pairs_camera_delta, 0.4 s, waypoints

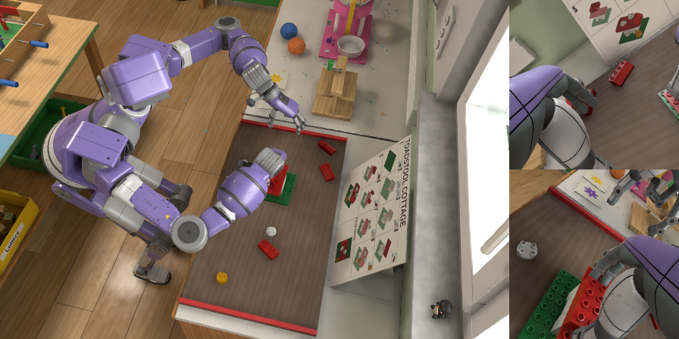R 53 11 1478, 0 58 81, 27 -78 56, 63, tips 15 8 125, 24 86 125, 6 86 125, -10 43 56. L 102 -143 1527, -1 58 81, -97 -20 14, 78, tips 15 0 125, 23 -94 126, 6 -93 125, -10 -40 66. Base. Camera 1290, 0 -58 -81

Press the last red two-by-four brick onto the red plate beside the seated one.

R: position x=-6 y=+1 z=-26 rotation rx=+0.0 ry=+0.6 rz=+0.8 grip=+4 thumb thumb_x=+0 thumb_y=+1 thumb_z=+0 index index_x=+0 index_y=+1 index_z=+0 middle middle_x=+0 middle_y=+0 middle_z=+1 ring ring_x=+0 ring_y=-3 ring_z=+11 | L: position x=-2 y=+8 z=-15 rotation rx=+0.0 ry=+0.6 rz=+0.8 grip=-4 thumb thumb_x=+0 thumb_y=-1 thumb_z=+0 index index_x=+0 index_y=+2 index_z=+0 middle middle_x=+0 middle_y=+0 middle_z=+0 ring ring_x=+0 ring_y=+0 ring_z=+1 | base forward=+0 left=+0 turn_left=+0.0
